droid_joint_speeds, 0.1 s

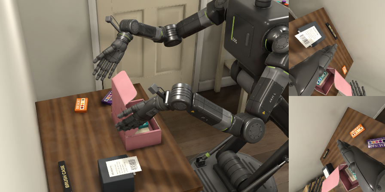R joints 44 33 -26 93 65 -62 111, 610 -135 1023, 31 95 -11, 61 -28 -74, 28, tips 55 104 74, 27 144 97, 4 150 106, -18 145 97, -40 123 85. L joints 40 20 -8 92 56 -76 102, 610 143 1023, 30 -95 -11, -61 -28 75, 30, tips 56 -104 74, 27 -144 97, 4 -154 102, -18 -145 98, -40 -123 85. Torso joints 300. Base. Camera 896 1161 1772, -26 -78 -57, -95 32 0

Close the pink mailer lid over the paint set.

[-0.07, -0.05, -0.03, 0.18, -0.14, 0.00, 0.20, 0.71, 0.000, 0.000, 0.000, 0.000, 0.000, 0.000, 0.000, 0.000, 0.000, 0.000, 0.000, 0.000, 0.000, 0.000, 0.000, -0.07, -0.07, -0.06, 0.18, -0.12, -0.01, 0.15, 0.69, 0.000, 0.000, 0.000, 0.000, 0.000, 0.000, 0.000, 0.000, 0.000, 0.000, 0.000, 0.000, 0.000, 0.000, 0.000, 0.000, 0.000, 0.000, 0.00]
